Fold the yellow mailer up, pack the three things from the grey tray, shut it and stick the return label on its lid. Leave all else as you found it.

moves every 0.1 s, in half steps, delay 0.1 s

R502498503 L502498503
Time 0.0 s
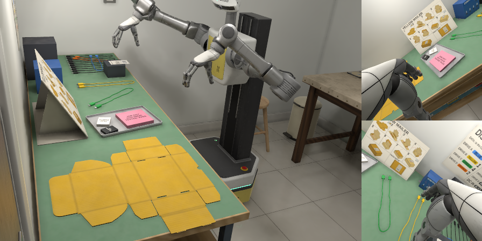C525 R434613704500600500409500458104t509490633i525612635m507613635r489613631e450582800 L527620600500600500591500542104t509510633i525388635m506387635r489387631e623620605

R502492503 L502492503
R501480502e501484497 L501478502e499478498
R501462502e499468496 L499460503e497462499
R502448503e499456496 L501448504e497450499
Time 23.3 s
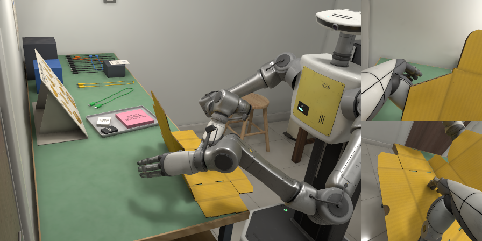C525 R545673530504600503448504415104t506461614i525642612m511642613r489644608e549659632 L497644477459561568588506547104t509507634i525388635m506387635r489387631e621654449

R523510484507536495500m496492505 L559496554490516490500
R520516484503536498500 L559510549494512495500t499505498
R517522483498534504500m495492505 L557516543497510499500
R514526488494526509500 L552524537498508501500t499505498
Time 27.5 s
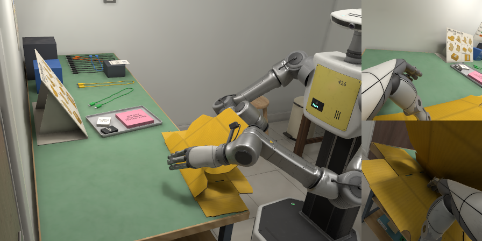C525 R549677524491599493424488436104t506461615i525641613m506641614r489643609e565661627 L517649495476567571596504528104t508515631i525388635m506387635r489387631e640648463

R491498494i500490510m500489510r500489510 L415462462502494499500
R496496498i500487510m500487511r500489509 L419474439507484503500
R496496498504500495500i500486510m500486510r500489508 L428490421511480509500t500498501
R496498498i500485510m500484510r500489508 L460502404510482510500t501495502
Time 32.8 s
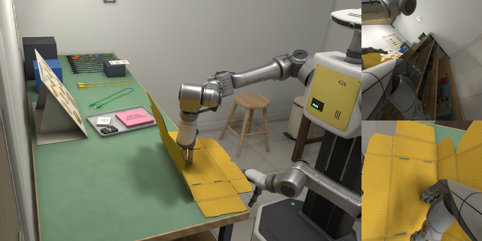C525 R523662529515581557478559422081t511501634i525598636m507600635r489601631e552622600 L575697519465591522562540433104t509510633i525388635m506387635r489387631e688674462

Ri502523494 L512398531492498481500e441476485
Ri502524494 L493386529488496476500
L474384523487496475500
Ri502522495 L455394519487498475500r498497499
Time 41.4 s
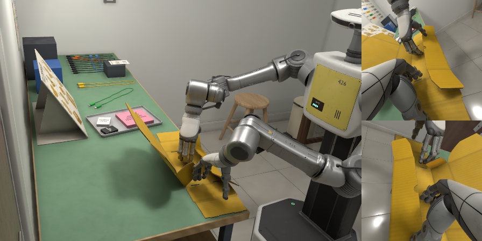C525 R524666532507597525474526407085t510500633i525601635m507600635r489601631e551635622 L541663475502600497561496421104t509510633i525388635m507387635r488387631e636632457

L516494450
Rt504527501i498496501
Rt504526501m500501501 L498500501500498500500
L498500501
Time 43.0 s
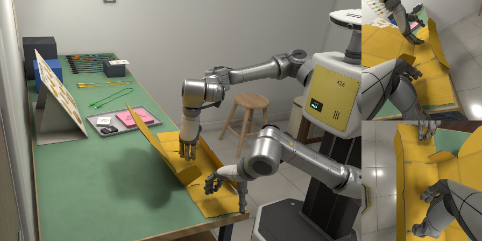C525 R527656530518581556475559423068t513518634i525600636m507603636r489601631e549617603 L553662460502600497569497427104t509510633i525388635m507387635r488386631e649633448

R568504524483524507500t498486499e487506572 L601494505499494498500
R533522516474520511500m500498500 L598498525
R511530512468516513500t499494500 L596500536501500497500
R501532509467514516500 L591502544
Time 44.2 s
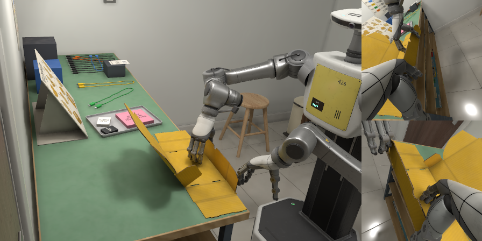C525 R536667532510598515449518416081t511501634i525599636m507598635r489601631e548629633 L577664478505600496572493431104t509510633i525388635m507387635r488386631e672641442

Ri500503499 L413490483495520496500
R501518504508500497500i500504499m500504500 L406488502493522497500
L410488518493522497500
Ri499505500m499505501 L422490528493522497500
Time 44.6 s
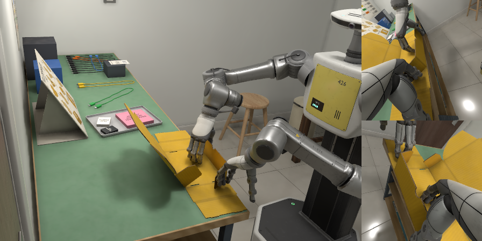C525 R535667531509598515449517416081t511501634i525598635m507598634r489601631e548629633 L558663475508599491561489421104t509510633i525388635m507388635r489387632e653635447

L440494544496520501500
Ri499506500m499506501 L461498559497520502500
L482500569498518501500m499499500
R501518504i500507500m500507501 L498500567500516500500
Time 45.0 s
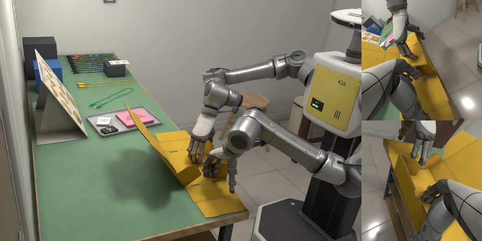C525 R536667531509598515449517416081t511501634i525599635m506599635r489601631e548629633 L547662485507599488548486413104t509510633i525389635m507387635r488387632e637630455

L513500554500510500500
L522502536
Ri500507499m500507501 L517502515i500497499m501501500
Ri500508499
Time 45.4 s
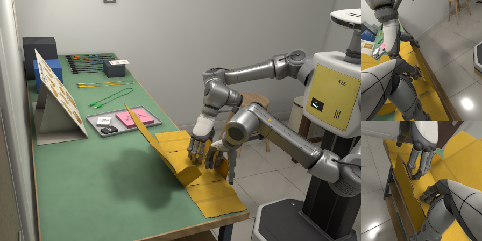C525 R536667532509599514449517416082t511501634i525599636m507600635r489601631e548629633 L550662495506599487543486411104t509510633i525389635m506387635r488387632e635632458

hold
Li501498499
Rm499507501 Li501498499
Ri499509498m499508501
L500500500
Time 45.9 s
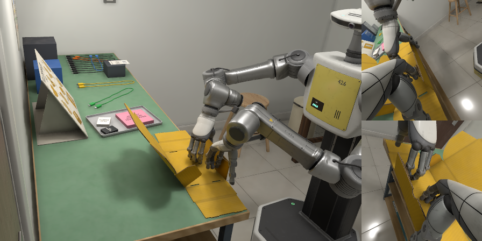C525 R536667532509599514449517416082t511501634i525599636m507600635r489601631e548629633 L550662495506599487543486411104t509510633i524389635m507388635r488387632e636632457

hold
Ri500506499
Ri500504499 L501498502i501495498
Ri500503499m499509501
Ri501502500 Li502494498
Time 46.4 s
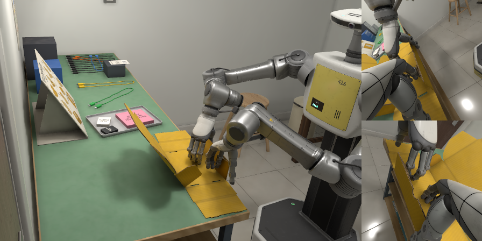C525 R536667532509599515449517416085t511501634i524605635m506599635r489601631e548629633 L550662495506599487543486411104t509510633i524390635m507388635r488387632e636632457

Rm499510501
Ri501500500
Ri501499500 L502500474500496500500
Rt500501501i501498501m499511501 L500498434500488500500
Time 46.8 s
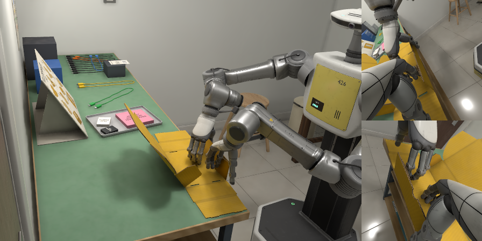C525 R536667532509599515449517416085t510501634i524605635m507599635r489601631e548629633 L550662494506599487543486411104t509510633i525386634m507388635r488387632e636632457

Ri501497501m499511501 L514498415501480502500
Ri501496501 L534500426501478502500i500501500
Rt500501500i501496501m499512501 L544502430501474502500i499503501
Ri501495501 L539500419504472502500
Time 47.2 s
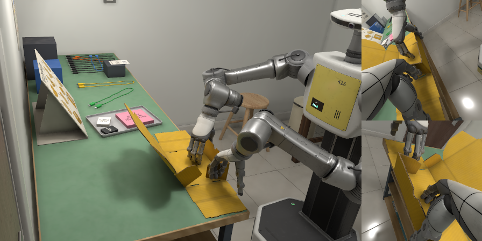C525 R535667531509599515449517416085t510501634i525605635m507599635r489601631e548629633 L555662479507599489555487418104t509510633i526386634m507388635r488387632e643632452

Ri501494501 L530498406505470504500
Ri501493501 L523498404506470505500
Rm499513501 L498500413505474504500
Ri500492501 L460502428502484503500
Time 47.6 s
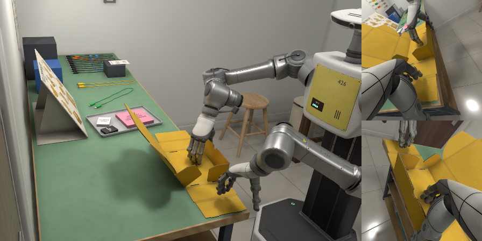C525 R535667531509599515449517416084t511502634i525604635m507599635r489601631e548629633 L560661460506600495572492431104t509510633i525389635m507388635r488387632e656633445

L428504445500492500500
Ri500493500m499514500 L411504460
R502510506 L406504466
R502494506t500499499 L404502467497500502500
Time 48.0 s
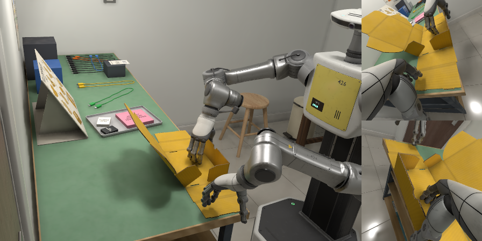C525 R536667531509599515449517416081t511502634i525598635m506599635r489601631e548629633 L546663448506600497576493435104t509510633i525389635m507388635r488387632e646629449

R501488504i499501500m500514500 L431516477
R499490503i499504500 L472534495
Ri500505500m500501500 L506534505
Rm500496500 L520516508
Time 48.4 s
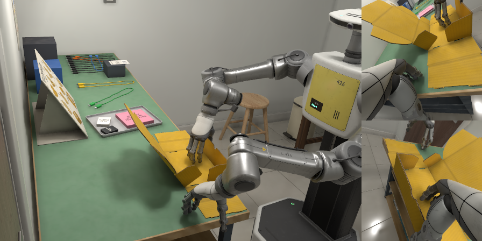C525 R535665532511598517449520416089t511501633i525598635m506613635r489601631e548627632 L535668444506600496576493436104t509510633i525389635m507388635r488387632e630621459

Rm500490500 L528506512
Rm501490500 L536504517
Rm501492500 L543504519
Rt500501501 L546504521
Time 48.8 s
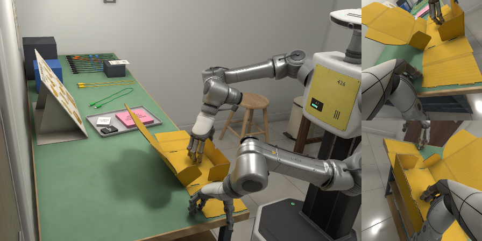C525 R535665532511598518449521416085t510501633i525600635m506603635r489601631e548627632 L540668446504600495576494436104t509510633i525389635m506386635r488387632e637627454

R503498501 L536504517e530512484
L518504509
L502492503m501503501
L490476500
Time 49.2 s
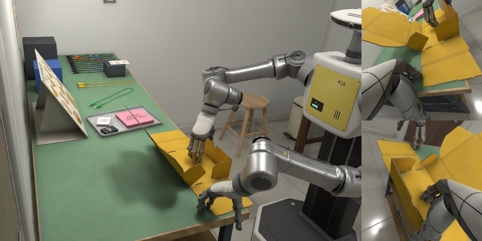C525 R536665532511598518449521416083t511501634i525600635m507601635r489601631e548627632 L546668449504600495576494436104t509510633i525389635m506386635r488387632e645631450

L500470522
L527480557m500499500
L548494579500498500500
Rt500500499 L550498587500496500500
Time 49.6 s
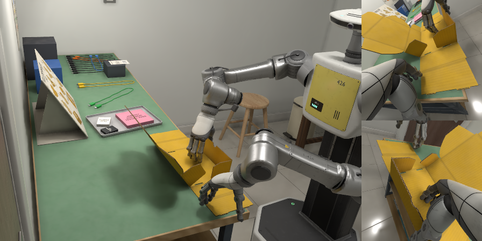C525 R536665532511598518449521416083t511501634i525600635m507601635r489601631e548627632 L548664455505600495576493436104t509510633i525389635m507388636r488387632e646630449

L550500589502496499500
L550500589
L540512567
Rt500500501 L521528534502500499500
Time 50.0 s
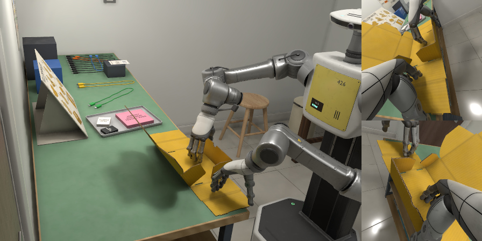C525 R536665532511598518449521416083t511501633i525600635m507601635r489601631e548627632 L558665473505600495578493438104t509510633i525389635m507387636r488387632e656637447

L507532510
hold
Lm499499500
Lm499499501
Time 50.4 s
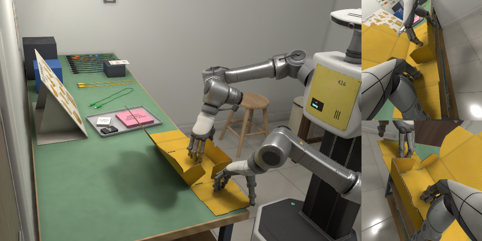C525 R536665532511598518449521416083t511501634i525600635m507601635r489601631e548627632 L559668475504600496578495438104t509510633i525389635m507388635r488387632e658641447

Rt500499500i500502500m500501500r500501500
R497490509500492500500t499495500i500505500m500505500r500505500
R494476523500476500500t499492499i500508500m500508500r500508500
R489450530499472498500t499492499i500508500m500508500r500508500 Lm499498501
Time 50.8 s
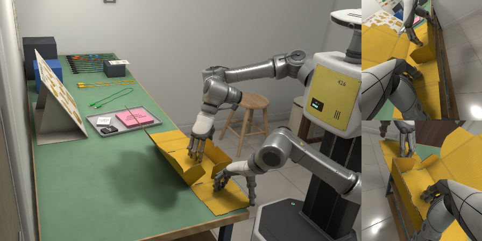C525 R535664533510598518453521414089t510498634i525604636m507604635r489604631e547626632 L559668475503600497578495437104t509510633i525389635m507388635r488387632e658641447

R485422527496478498500r500505500
R472424541492492496500
R452446565485506493500 Lm499497501
R440470585480514489500
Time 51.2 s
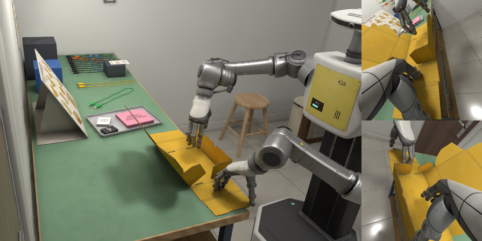C525 R531650541509598515464518409102t509492633i525611635m507610635r489611631e546619639 L559668475503600497578496437104t509510633i525389635m507388635r488387632e658641447

R435480592478516489500
R435482592478516489500
R436482591479518490500
R437484578478518489500e525492571 Lm499496501
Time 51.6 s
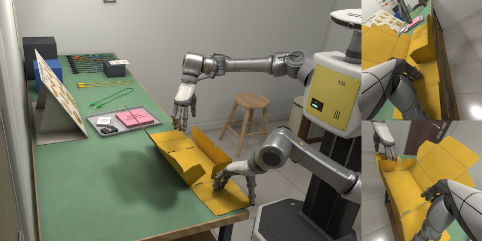C525 R517646559518598498454506411102t509492633i525611635m507610635r489611631e550619659 L559668475503600497578496437104t509510633i525389635m507389635r488387632e658641447

R437490561478520486500e521498551
R443498530477522484500e511514519
R449506497477524484500 Lm499495501
R452510477477524484500
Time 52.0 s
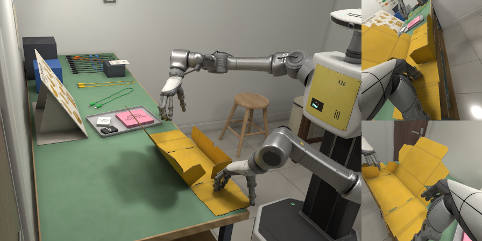C525 R505644568526594478442497419102t509492633i525611635m507610635r489611631e554619671 L559668475503600497578496437104t509510633i525389635m506389636r488387632e658641447

R456514468477524484500
R456514468477524484500 Lm498494500
R457514466476524483500 L500512500
R457514466474524484500 Lm498494499
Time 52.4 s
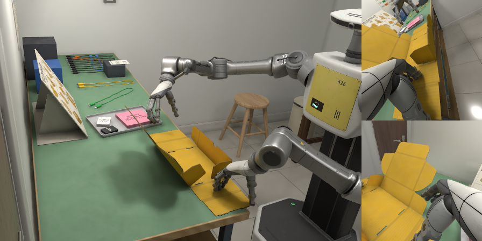C525 R495646561531585458428493431102t509492633i525611635m507610635r489611631e554625666 L559668475503600497578496437104t509510633i525389635m507389636r488387632e658641447

R458518464475524485500
R470534457479520488500 Lm498493499
R491554445486514490500
R513572438491510494500
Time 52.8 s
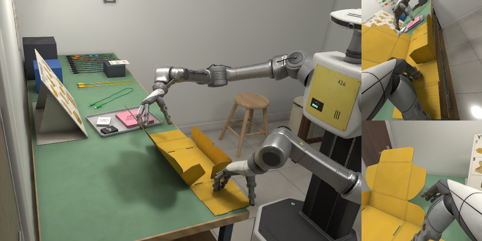C525 R488652553533574441418491443102t509492633i525611635m507610635r489611631e554633659 L559668475503600497578495437104t509510633i525389635m506387635r488387632e658641447

R528580435
R541564450 Lm499495500
R551532475499500506500
R544512496494500512500
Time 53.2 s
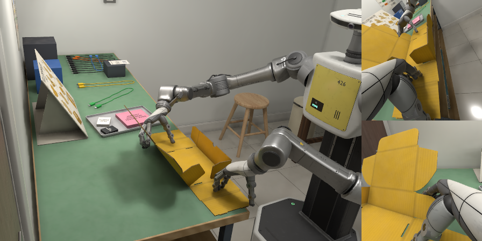C525 R493665542532572438416491446103t509492633i525612635m507610635r489611631e556643653 L559668475503600497578496437104t509510633i525389635m506387635r488387632e658641447

R526512502488500518500
R510512500489500515500i499498501 Lm500497501
R506512498i499497501 Lm500498501
R505516497
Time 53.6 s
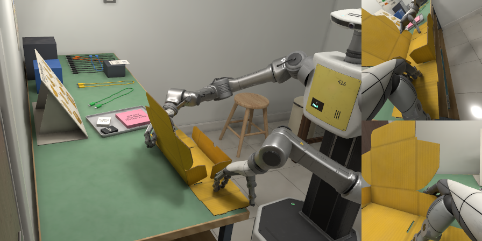C525 R497665542525570433417479448103t509491633i525611635m507610635r489611631e561649657 L559668475503600496578495438104t509510633i525389635m505384635r488387632e658641447

Lm500500501
Lm500500501
L501502502
Ri500499500 L503486501m501500501
L524478488504500502500m501501500
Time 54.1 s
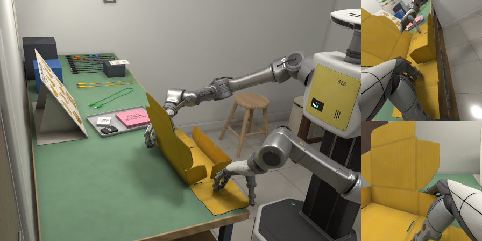C525 R497665542526570434417480447103t509492633i525611635m507610635r489611631e560648657 L559668475503600497578495438104t509510633i525389635m506385636r488387632e658641447

L554476470513500515500m501502499
Rt500502500 L579490467519500523500
Ri499502498 L583504479522498524500m500501500
Rt500502500i499503498 L579518494525496522500
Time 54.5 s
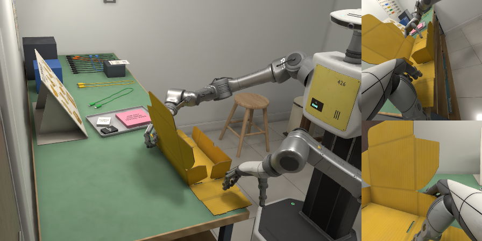C525 R497665542525570434417480447102t509491633i525607636m507610635r489611631e560648657 L568664471494600504578507438104t509510633i525389635m507387635r488387632e671643443

Rt501504501i500505497 L576526504526496523500
R506516498499500503500t501505501i500507497 L573534507526494523500
Ri500508496 L567542509526494523500
Ri500508496 L548560510525498519500
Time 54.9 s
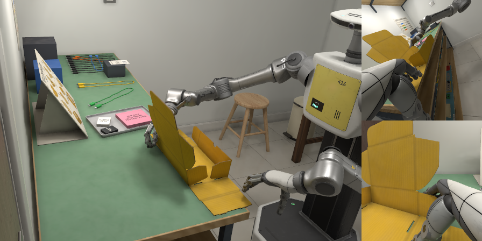C525 R497665542525570434417480447102t509492633i525609636m507610635r489611631e560648657 L583669472477595520577530443104t509510633i525389635m507387636r488387632e696653445

Ri500508496 L523582508523502516500
Ri500507496 L503596508522504514500
Ri501507496 L493600507519504514500
Ri501506497 L473582497515502511500
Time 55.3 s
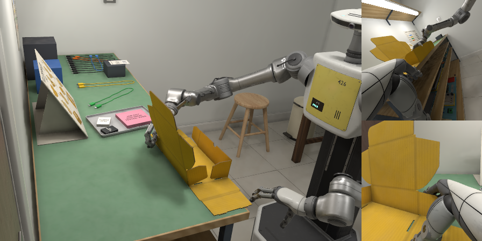C525 R498665542526571434418480447103t509493633i525614634m507610635r489611631e560648657 L589684474465587535571549450104t509510633i525389635m507387636r488387632e708666454

R502514496i501505497 L446554479510502508500
Ri500505497 L449506472
Ri500504497 L477460477
Ri500504497 L501424484495500496500
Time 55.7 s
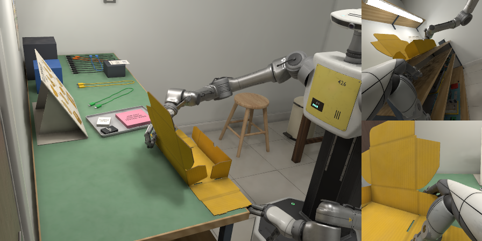C525 R497665542526571434417481447104t509492633i525616633m507610635r489611631e560648657 L581695472461581544567558453104t509510633i525389635m507387636r488387632e699672460

R505514497i501504497 L507406493490500490500
Ri501504497 L502412496488506486500
Ri501504497 L497434495489514488500
Ri501504497 L494452495490518490500m500500499
